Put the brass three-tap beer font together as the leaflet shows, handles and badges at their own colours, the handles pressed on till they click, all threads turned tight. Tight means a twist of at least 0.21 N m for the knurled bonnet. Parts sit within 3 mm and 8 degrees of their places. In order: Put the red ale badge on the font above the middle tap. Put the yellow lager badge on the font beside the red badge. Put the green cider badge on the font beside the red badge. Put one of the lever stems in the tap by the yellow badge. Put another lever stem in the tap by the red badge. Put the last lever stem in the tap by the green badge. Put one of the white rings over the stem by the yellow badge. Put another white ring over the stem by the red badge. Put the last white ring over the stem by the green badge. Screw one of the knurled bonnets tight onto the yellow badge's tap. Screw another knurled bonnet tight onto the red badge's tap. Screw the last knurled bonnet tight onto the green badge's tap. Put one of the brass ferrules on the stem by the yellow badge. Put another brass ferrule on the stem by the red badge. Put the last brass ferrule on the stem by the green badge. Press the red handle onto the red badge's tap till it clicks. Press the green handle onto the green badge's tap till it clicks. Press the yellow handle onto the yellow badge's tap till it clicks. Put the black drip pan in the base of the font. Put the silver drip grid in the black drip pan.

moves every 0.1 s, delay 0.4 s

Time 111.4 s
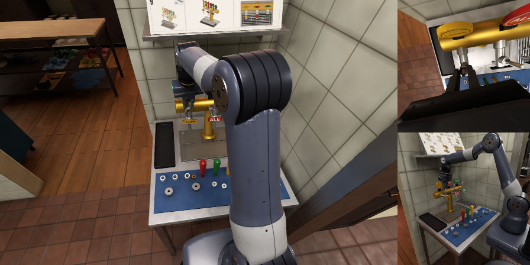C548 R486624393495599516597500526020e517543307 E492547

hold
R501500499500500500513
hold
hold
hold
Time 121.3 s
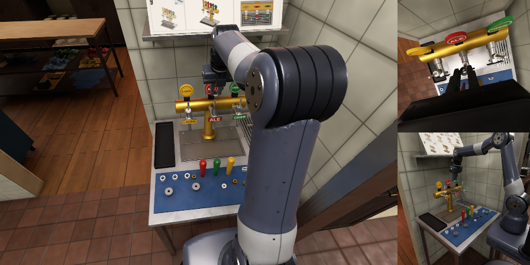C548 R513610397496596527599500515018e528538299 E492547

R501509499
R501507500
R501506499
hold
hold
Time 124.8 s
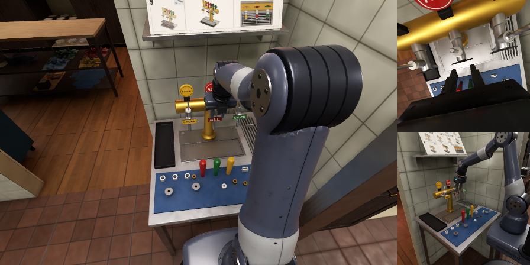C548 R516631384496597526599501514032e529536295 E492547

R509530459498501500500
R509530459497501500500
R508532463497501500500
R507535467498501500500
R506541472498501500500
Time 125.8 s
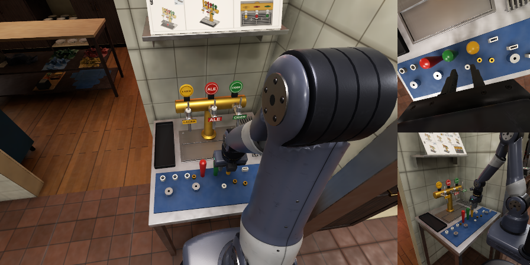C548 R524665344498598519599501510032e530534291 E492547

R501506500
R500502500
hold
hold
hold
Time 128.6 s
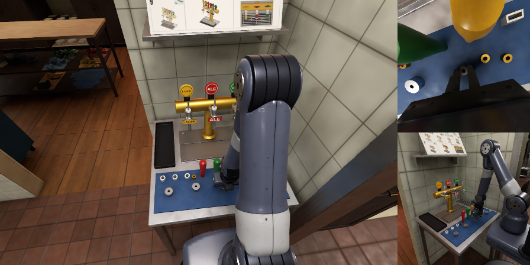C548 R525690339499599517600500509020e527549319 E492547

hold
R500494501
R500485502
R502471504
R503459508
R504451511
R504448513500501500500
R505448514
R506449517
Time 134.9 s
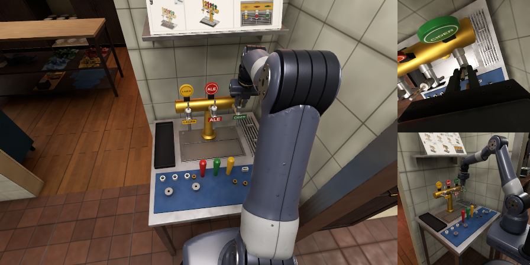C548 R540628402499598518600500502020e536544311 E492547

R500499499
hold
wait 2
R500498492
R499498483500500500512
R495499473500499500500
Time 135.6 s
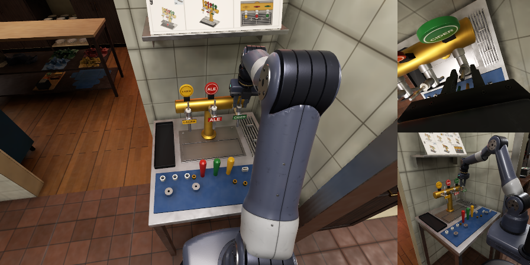C548 R540628402499598518600500502033e536544311 E492547

R487503467499498500500
R475509465498496499500
R466516465497494499500
R461519466497493500500
R461519467497493500500
R459519467497493500500
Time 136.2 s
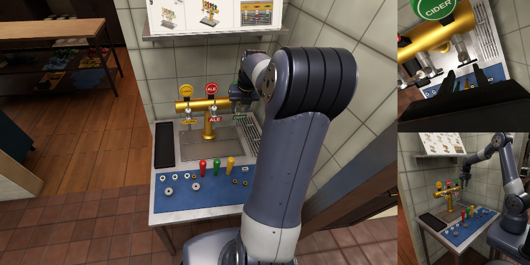C548 R538629392499599517600500504045e535539303 E492547

R460519468497494500500
R460520467497493500500
R461521467497493500500
R463524469498494500500
R464527470498494500500
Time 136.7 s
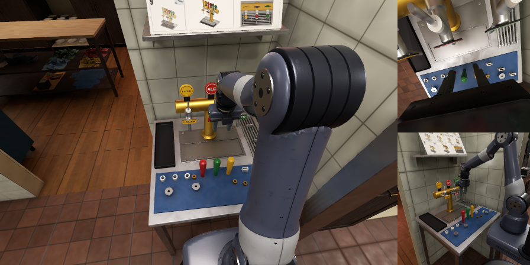C548 R518638373499599512599499516045e528536295 E492547

R464529470497494500500
R463529470497494500500
R464529471497494500500
R464529471498493500500
R465529471498494500500
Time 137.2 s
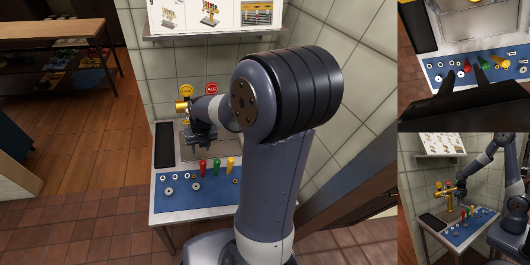C548 R497651356499600508596499528045e521536294 E492547

R465529471497494500500
R469529474497495500500
R475526480498496501500
R485520487499497501500
R494514494
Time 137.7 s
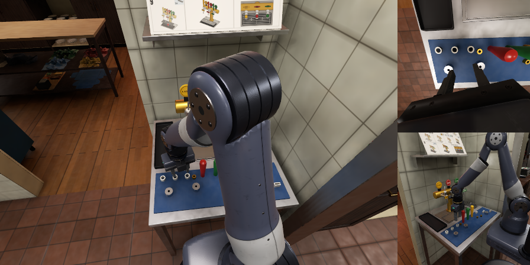C548 R478667340500600503592499539045e508541298 E492547

R499506499
hold
hold
hold
hold
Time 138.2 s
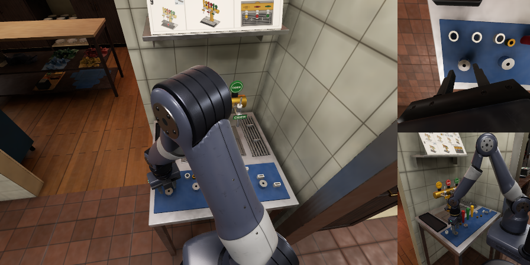C548 R466680330500600500589500545045e496547302 E492547

hold
R502500500
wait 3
R502504500
R502510501
R502518501
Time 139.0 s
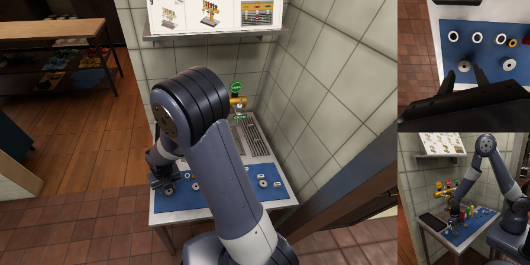C548 R467681331500600500589500545045e495548302 E492547

R502521500
R502518500
R501510500
R501504500
hold
hold
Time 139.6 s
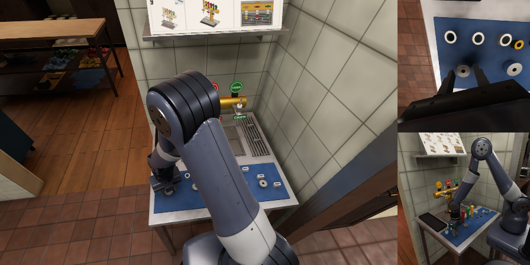C548 R467688331500600500589500545045e492552306 E492547

R501500499500500500480
hold
hold
hold
R501499500
hold
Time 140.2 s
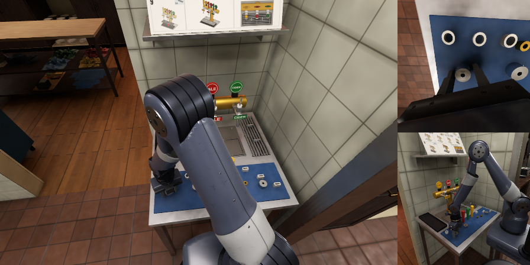C548 R467690331500600500589500545043e490554308 E492547

hold
R500499500500500500490
hold
R501499499
hold
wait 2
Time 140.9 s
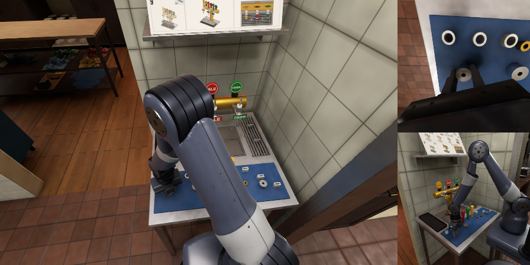C548 R467691331500600500589500545032e490554308 E492547

R501493501
R502485504
R505474512501501500500
R508465520501502500500
R511458526501503501500
R512456530501503501500
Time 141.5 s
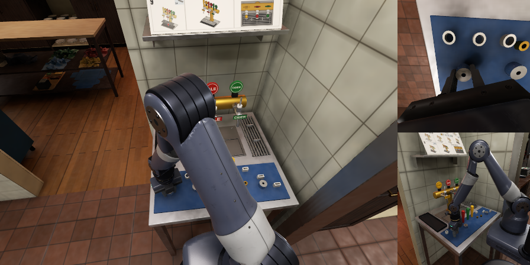C548 R467689331500600500589500545032e491553308 E492547

R513455531501503500500
R512455531501503500500
R512455531501503500500
R512456531501503500500
R512457531501503500500
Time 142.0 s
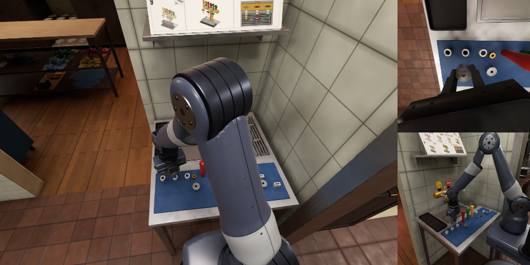C548 R471669344499600501591501541032e503544303 E492547

R512456532501503500500
R512456531501503500500
R512456531501504500500
R512456531501504500500
R512457531501503500500
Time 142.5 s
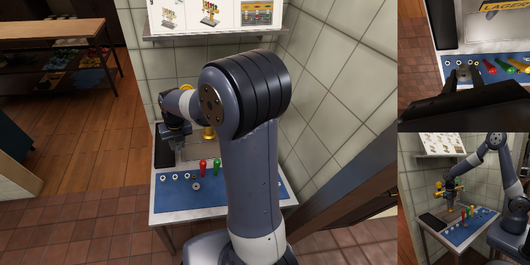C548 R477645361499600503593500536032e513540299 E492547

R512457531501503500500
R512457531501503500500
R510462529501502500500
R507469527501502501500
R504482521
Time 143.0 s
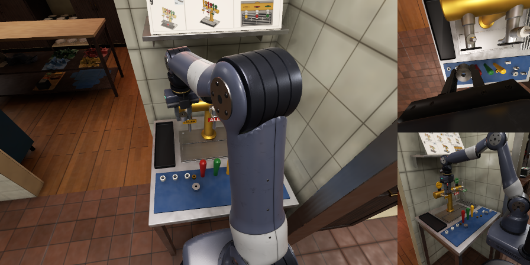C548 R483621378499600504595500530032e516540301 E492547

R502492513
R501497506
hold
hold
hold
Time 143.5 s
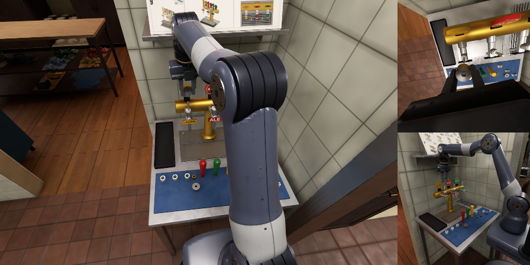C548 R486606393498600505596501526032e516545310 E492547

hold
hold
R500499499
hold
hold
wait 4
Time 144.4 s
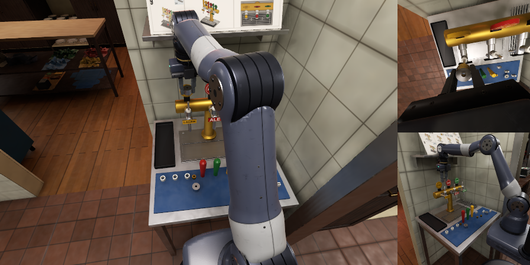C548 R486606393498600505596501526032e516545311 E492547

R501504499
R501509499
R501516499501500500500
R501521499
R501523499
R501522500
R501518500
R501514499
R501513498499500500500
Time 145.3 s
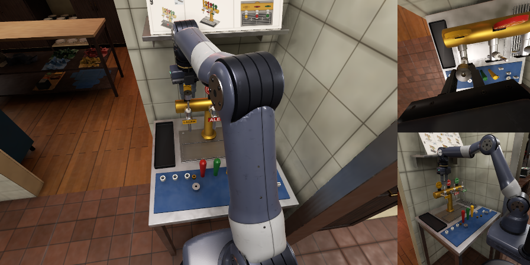C548 R486613393498600506596500526032e516545311 E492547

R501513499498500500500
R501514499497500499500
R501513498496500499500
R501511498496500499500
R501507499
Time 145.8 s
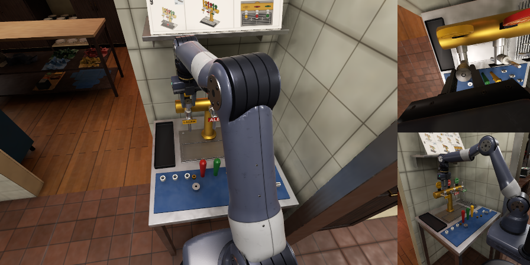C548 R486622393498600506596500526032e516546312 E492547

R501504499
R501503499
hold
hold
R501501499500515500500
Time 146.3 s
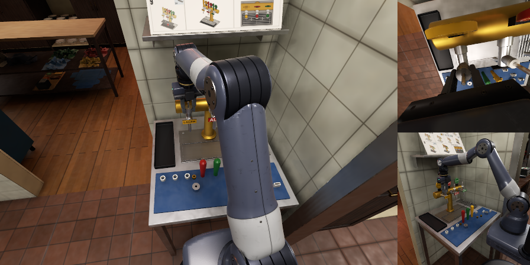C548 R486629393500600500596500526032e514549316 E492547

R501501499500531500500
R501501499500542500500
R501501499500548500500
R501501499500551500500
R501501499500551500500
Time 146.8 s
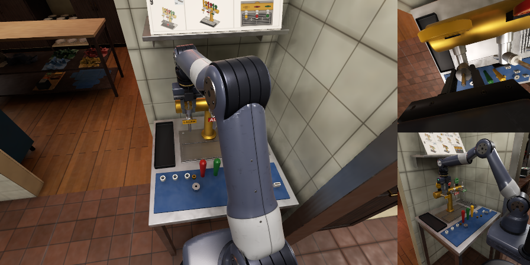C548 R486630393500600500599500512032e514549317 E492547

R501501499500551500500
R501501499500552500500
R501501499500553500500
R501501499500552500500
R501501499500551500500
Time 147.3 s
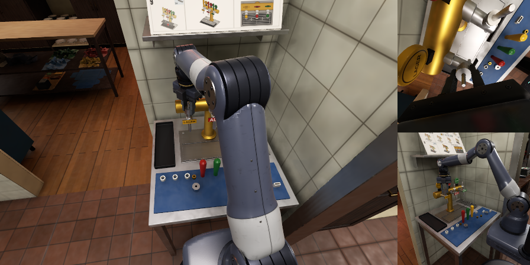C548 R486630393500600500572500431032e514549317 E492547

R501501499500551500500
R501501499500551500500
R501501499500549500500
R501501498500545500500
R501501498500538500500
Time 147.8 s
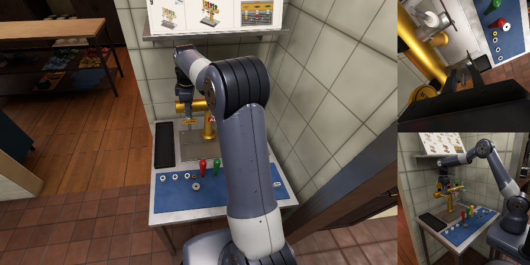C548 R486630393500600500475500403032e514549317 E492547

R501501498500523500500
hold
hold
hold
R501499499
